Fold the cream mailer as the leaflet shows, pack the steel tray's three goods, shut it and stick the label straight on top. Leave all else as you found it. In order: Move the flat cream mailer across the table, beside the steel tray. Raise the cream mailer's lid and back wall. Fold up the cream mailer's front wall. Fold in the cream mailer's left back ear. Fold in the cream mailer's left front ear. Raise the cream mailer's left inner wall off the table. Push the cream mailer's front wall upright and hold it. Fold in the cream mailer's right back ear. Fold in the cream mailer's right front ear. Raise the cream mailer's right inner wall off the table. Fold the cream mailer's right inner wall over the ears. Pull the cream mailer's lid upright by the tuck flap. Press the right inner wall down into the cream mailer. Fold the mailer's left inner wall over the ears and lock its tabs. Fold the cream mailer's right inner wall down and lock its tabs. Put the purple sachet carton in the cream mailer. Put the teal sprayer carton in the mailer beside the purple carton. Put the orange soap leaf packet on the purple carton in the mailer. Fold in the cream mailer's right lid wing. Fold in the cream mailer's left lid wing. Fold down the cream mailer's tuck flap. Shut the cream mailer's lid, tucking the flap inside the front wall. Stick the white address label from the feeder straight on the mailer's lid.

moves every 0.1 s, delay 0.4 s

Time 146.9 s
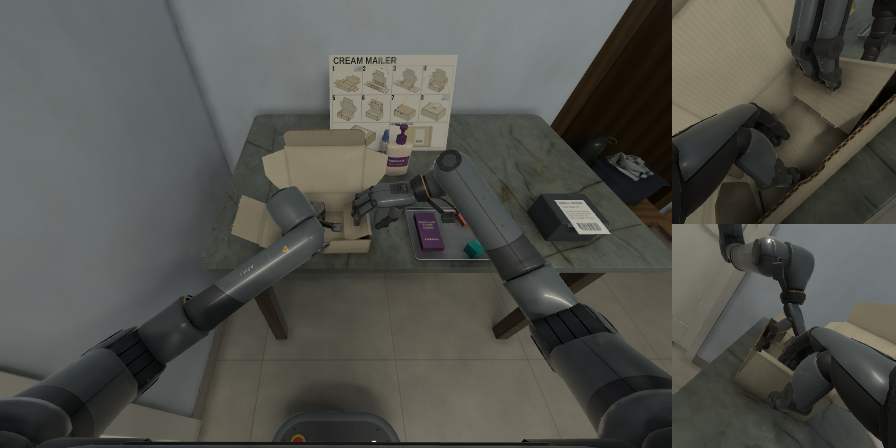C550 R521632364465594501406465500045t517516623i526578625m506576624r485578621e588602284 L487641364501600500486500401045t517484623i526423625m506423624r485422621e423611274 E500550

R500511502500500486500 Li500499500
R499513501500500489500i500499500m500498500
R498513501500501493500
R500511501499501496500 Li500499501m500500501
hold
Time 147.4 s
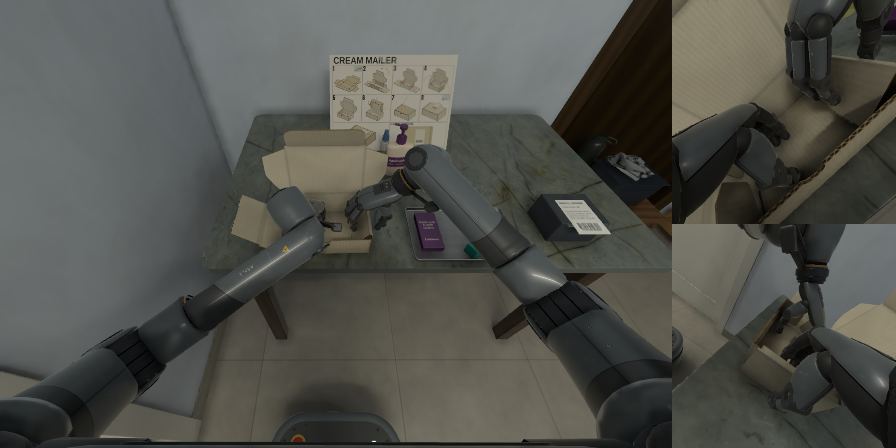C550 R520635365491600500400491499045t517516623i526578625m506577625r485578621e587598289 L487641364501600500486500401045t517484623i526423625m506423624r485422621e423611274 E500550

hold
hold
Rt500502500i500499500m500498500r500497500 Lt500500501m500499500
Rt500505500i500500501m500499500r500495500
Ri500501500
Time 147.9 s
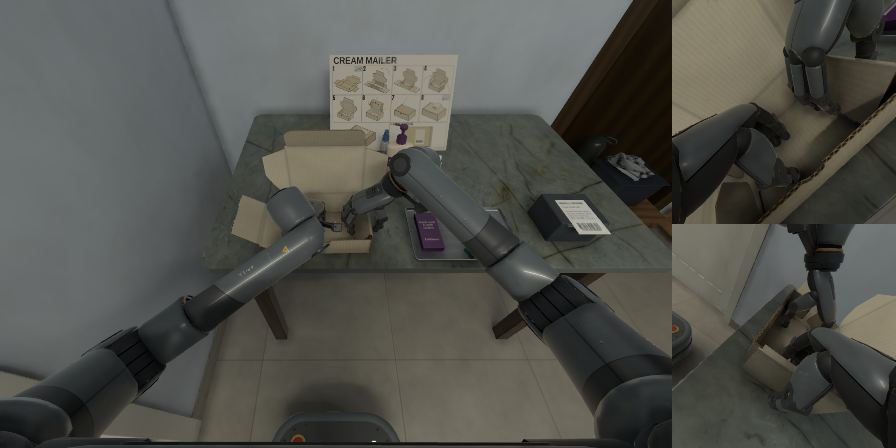C550 R519638365499600500400499499045t517516623i526578625m506577625r485578621e585597291 L487641364501600501486501401044t516484623i526423625m506423625r485422621e423611274 E500550

Ri500499500m500499500r500501500
Rt500503500i500499499m500499500r500501500 Lt501501500i500498500
Rt500503500i500499500m500500501 L500507500
Rm500500501 Lt501502499i500498499
Rt500503500i500499500m500499500
Ri500499500m500499500
Lm500501500
Rt500502500 Lm500500501
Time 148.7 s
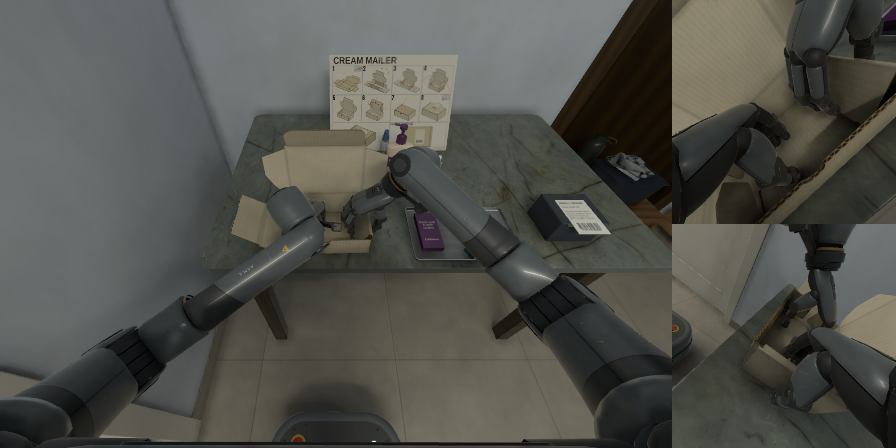C550 R519638365499600501400499499040t517522623i527579625m506579625r485578621e585597291 L487641364501600500486500401044t517484624i526423625m506422625r485422621e423611275 E500550

Ri500499500m500499500
Rt500502500 Li500499501
hold
Rt500502500i500499500m500499500 Lt501500501
hold
Lm500499500
Rt500503500i500497500m500498500 Li500501500
Rt500504499i500496500
Rt500503499r500499500
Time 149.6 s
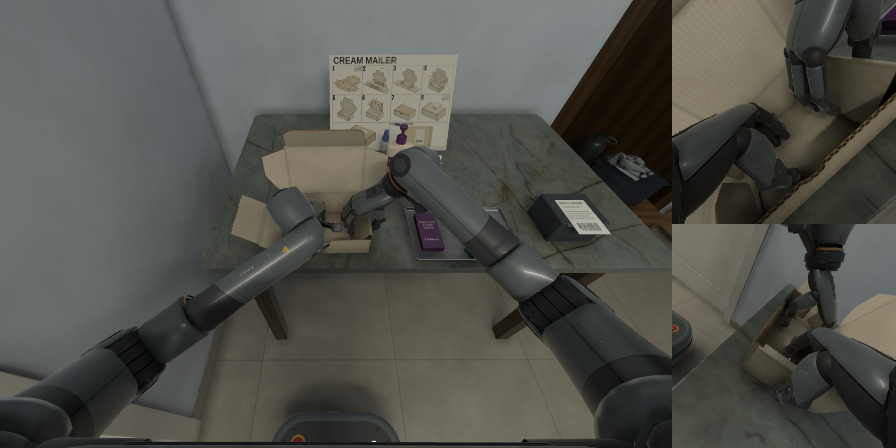C550 R519638365499600500400499499036t517527623i527580625m506580625r485578621e585597291 L487641364500600501486501401046t517484624i526422625m506423625r485422621e423611274 E500550

hold
Rm500498499
Lt500499500
hold
Rm500498500
R504503501
R505503501
R506503501 Li500502500
R507503501r500498500
R507503501m500497500 Lt500499499
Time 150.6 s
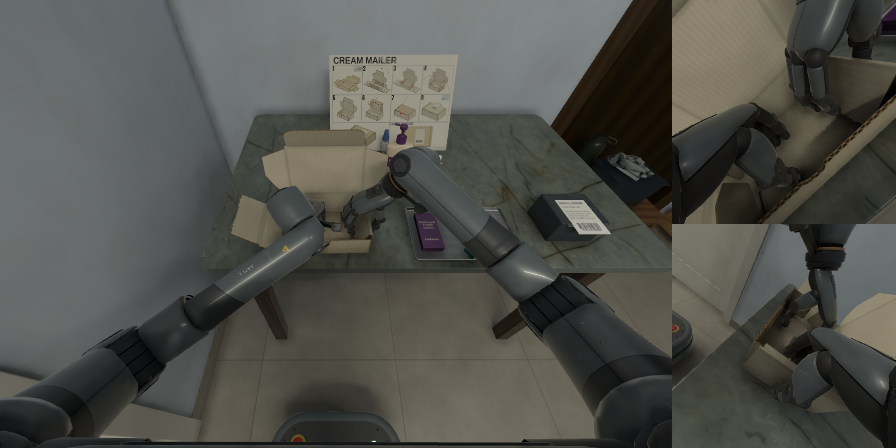C550 R519638365499600500400499499035t517529623i526579625m506579624r485578621e585597291 L487641364501600500486500401046t517484624i526422625m506422625r485422621e423611274 E500550

R507503501r500499500
hold
Lt499500500
hold
hold
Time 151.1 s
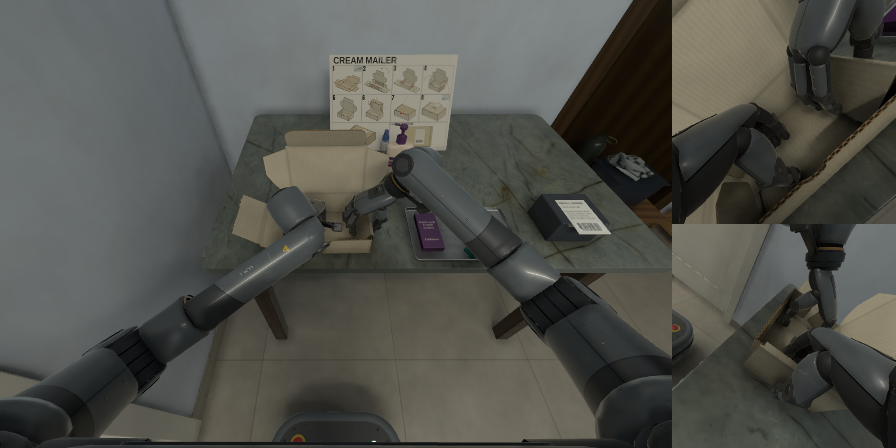C550 R521638365499600500400499499034t517530623i527580625m506580625r485578621e585597290 L488641364501600500486501401045t518484623i526422625m506422624r485422621e423611274 E500550

hold
R502502501t500499500
R500501501500500500500t500495501m500496500r500498500
Rt500490501i500495500m500495500r500497500 Lt499501501
Rt500490501
R501502502m500496500r500497500
R500503502i500495499m500495499 Li500501499
R499504502 Lt498501500
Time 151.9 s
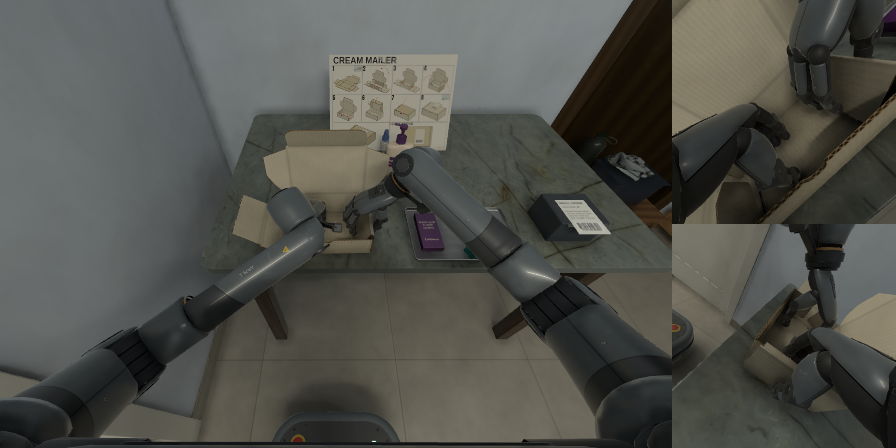C550 R520638365499600500400499499035t517529623i526579625m506579625r485578621e585597290 L488641364501600501486501401044t517484623i526423625m506422624r485422621e423611274 E500550

R498506503i500496499m500496499r500498499 Lt498502500
R497506503i500497500r500499499 Li500499500
R497506503499500499500r500501500 Li500499501
R497506503
R498504503
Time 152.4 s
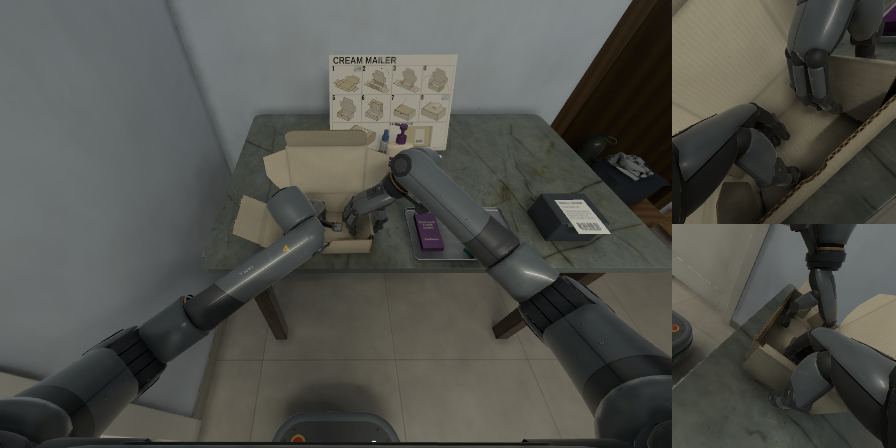C550 R519639365499600501400499499040t517519624i526575624m506575624r485575621e584597291 L488641364501600500486500401043t517483624i526424624m506422624r485422621e423611275 E500550

R499502502m500499500 Lt498503500i500499500
Ri500501500m500501501
Rr500499500
Ri500502500m500501500
Rt500503500i500498500m500497500 Lm500500501
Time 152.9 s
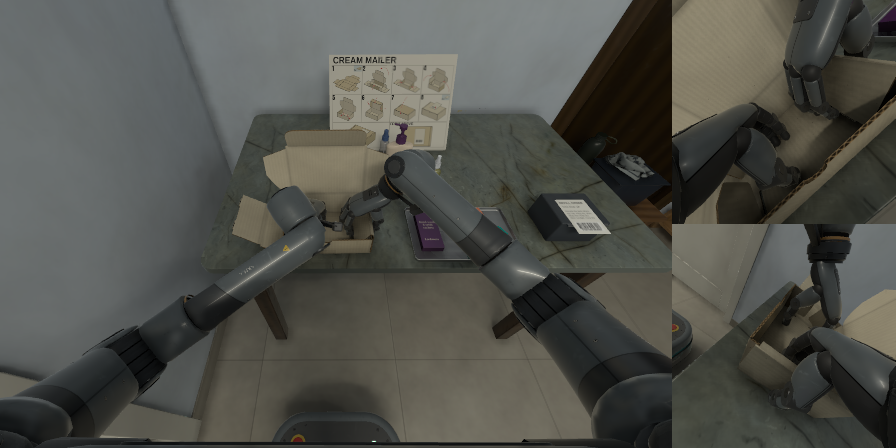C550 R517641366500600500400500498039t517518624i526573625m506574624r485576621e582597292 L488641364501600500486500401044t517483624i526423625m506422624r485422621e423611274 E500550

R501501501t500506500i500496500m500495500
R502501501t500501500r500499500
R503501501t500501500i500500501m500499500 Lt498503500i500498501
R505501501t501515497i499493499m500496499r500498500 Li500499501
R505501501t502530491i499485496m500491497r500496499
R505502501t504537486i498477493m500487495r500494499 Li500499500
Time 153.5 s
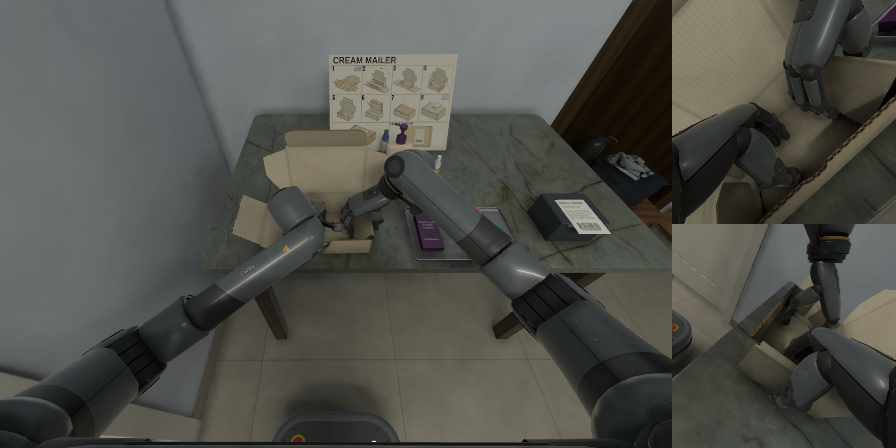C550 R518641366500600500400500498036t517520624i526572625m506572625r485576621e582597292 L488641364501600500486500401045t517484624i526423624m506423625r485422621e423611274 E500550

R505501501t504533487m500486495r500494499 Lt500501500
R503501501t504532487i498478493m500486495r500495499
R503500501i498478493m500486496r500496500 Lm500499500
R504500501i498478493m500485496r500496500 Lt501500500
R505500501t504530487i498477492m500485495
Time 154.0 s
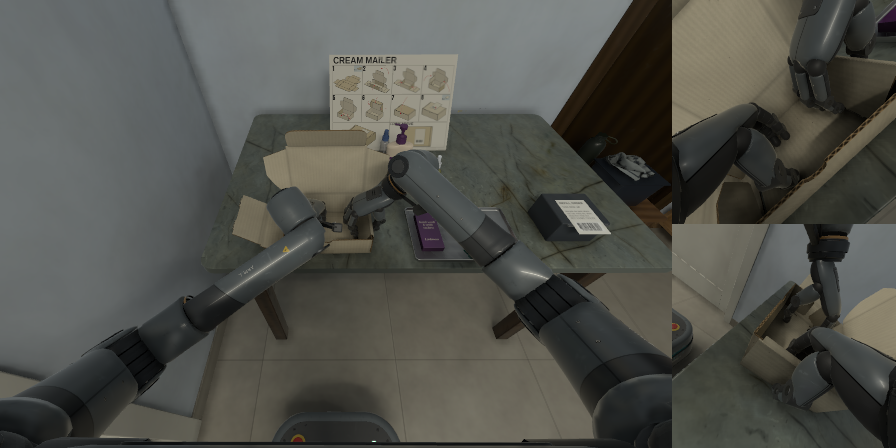C550 R520641366499600500400499499023t517530622i526569624m506569624r485572620e583597291 L488641364501600501486501401046t515485624i526423625m506423625r485422621e423611274 E500550

R506501501i498477492m500484495r500495499 Lt501500500
hold
Lt499499500i500500499
Li500501499
Rt505531486r500496499
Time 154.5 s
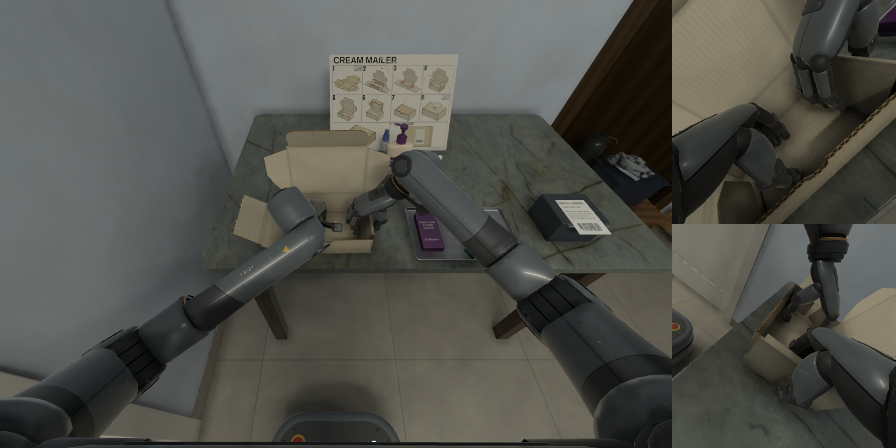C550 R521641366499600500400499498020t517532622i525567624m506568624r486568621e584597291 L488641364501600501486501401046t517485624i526422625m506422625r485422621e423611274 E500550

Li500501500
hold
Li500500501
hold
R503500501500501500500
R503499501500501505500 Lt499499500
R503498501500500511500
R503497502500500515500 Lt498499500
R504496502500500517500 Li500499500m500500501
R504495501500500517500
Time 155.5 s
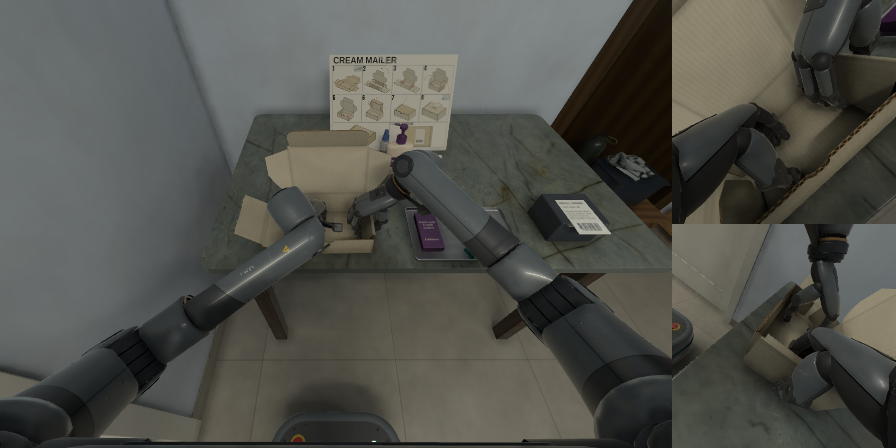C550 R521641366497600500400497499019t517532622i525567624m506567625r486567620e585598290 L488641364501600501486501401045t517484623i526423625m506422624r485422621e423611274 E500550

R504495501500501516500t505529487m500485493r500495498 Lt499499500
R504495501500501515500
R504495502500500513500
R503495502500500508500 Lt500498500
Li500499500
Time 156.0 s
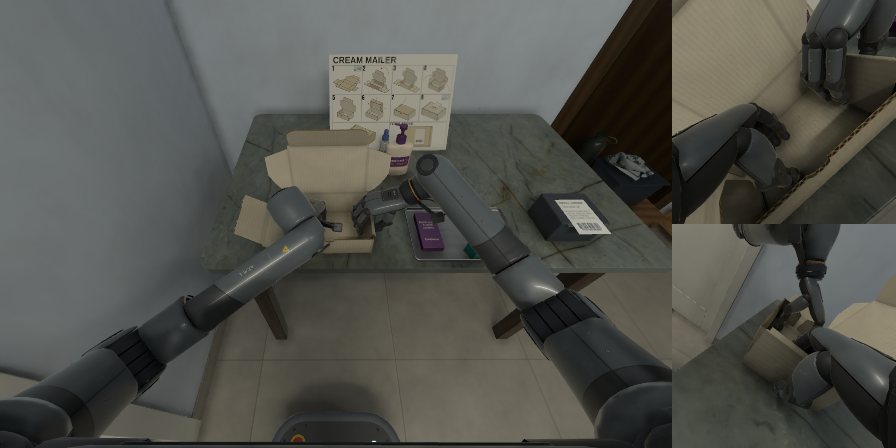C550 R522640366473596499404473498017t517533622i525566624m506567625r486567621e585601286 L488641364501600501486501401045t516484623i526423625m506422625r485422621e423611274 E500550

hold
Li500498500
hold
Rt505528489
hold
Li500499501
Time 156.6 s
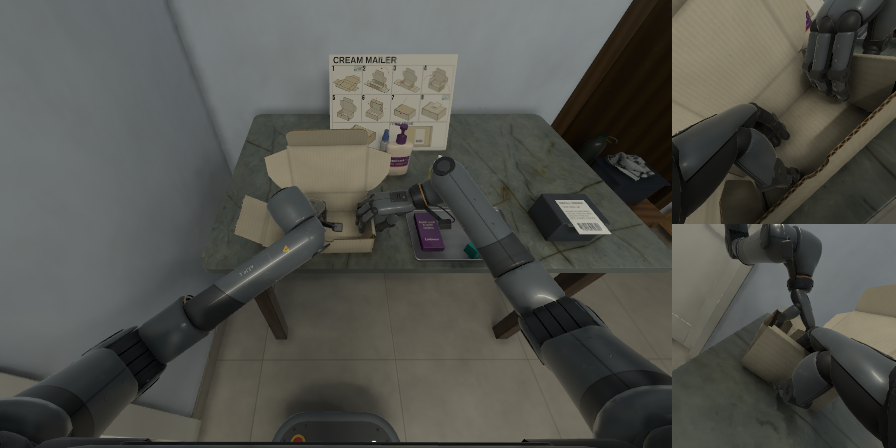C550 R523640366458591499409458499017t517533622i525566625m506567625r486568621e585602285 L488641364501600501486501401045t517484624i526422624m506422625r485422621e423611274 E500550

Rt503521492i499483494m500488495r500495499
R500499501500500501500t501508498i500494499m500496499r500498500 Lm500499500
R500500501500500500500t500500499i500501500m500501500r500501500 Lm500500499
R500500501t500499500i500501500m500501500r500501500
R500500501500500500500t500499499i500501499m500501499r500502500
R498500501500500497500i500501499m500501499r500502500
R496500501500501493500t500495500i500504500m500504499r499506500 Lm500500501
R494501501500501488500t500489501i501508500m500507499r499508500 Li500500499
R492501501500500485500t500488501i501508500m500506499r500505500 Lt500500501
